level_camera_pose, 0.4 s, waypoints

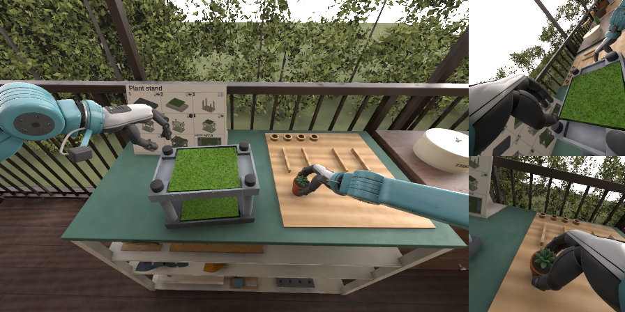R 237 508 385, -48 87 13, 26 0 97, 48, tips 15 14 124, 24 78 125, 6 76 125. L -193 285 360, 22 94 27, -63 35 -70, 24, tips 15 -28 124, 24 -66 125, 6 -66 125. Base. Head 0 44. Camera 558, 0 69 72, 100 0 0
R559627346452587513526500597048t500500500i500500500m500500500 L452571340522594527437535430024t500500500i500500500m500500500 B500500500 E500500

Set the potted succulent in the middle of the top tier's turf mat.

R559620346452587513526500597033t500507499i500495499m500496499 L452571340522594527437535430023
